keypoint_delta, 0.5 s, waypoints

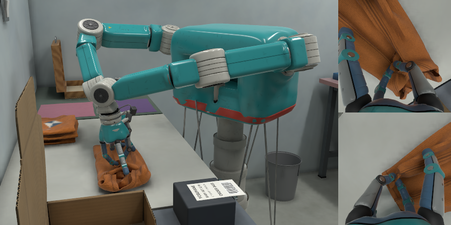R -148 460 1185, 40 91 10, -82 40 -42, 0, tips 0 -5 124, 76 0 121, 0 7 123, -75 0 122. L -144 447 997, 14 99 3, 93 -14 34, 0, tips 0 5 122, 94 0 110, 0 -8 122, -94 0 111. Base. Camera 484, 0 28 96, 100 0 0

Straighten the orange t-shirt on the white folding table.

R520498505495504499494503499t500530474i500500500m500463465r500500500 L500500500496501498504499501t500495497i500500500m500508496r498500498 B500500500
